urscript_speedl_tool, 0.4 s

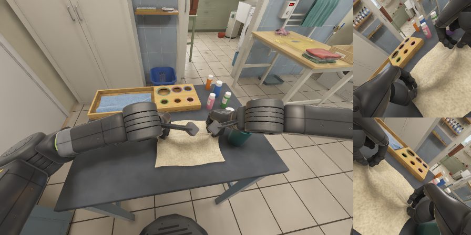R 149 397 282, 0 100 0, -29 0 96, 4, tips 16 40 122, 23 59 125, 6 57 124, -10 43 56, -22 42 51. L -34 397 267, 0 100 0, -13 0 -99, 0, tips 16 -41 122, 23 -56 124, 6 -57 124, -10 -43 56, -22 -42 51. Base. Head -9 37. Camera 446, 2 74 67, 100 -3 0

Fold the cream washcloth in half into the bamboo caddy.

speedl(in_tool([0.006, 0.010, -0.047, -0.04, 0.00, 0.00]), a=5) # right
rq_move(255) # right
set_thumb([0.000, 0.002, -0.002]) # right
set_index([-0.001, -0.003, -0.001]) # right
set_middle([0.000, 0.000, 0.000]) # right
set_ring([0.000, 0.000, 0.000]) # right
set_little([0.000, 0.000, 0.000]) # right
speedl(in_tool([-0.009, -0.008, -0.047, 0.04, 0.00, -0.02]), a=5) # left
rq_move(255) # left
set_thumb([0.000, -0.003, 0.000]) # left
set_index([0.000, 0.000, 0.000]) # left
set_middle([-0.001, 0.003, -0.001]) # left
set_ring([0.000, 0.000, 0.000]) # left
set_little([0.000, 0.000, 0.000]) # left
set_base([0.000, 0.000, 0.000])
set_head([0.00, 0.00])
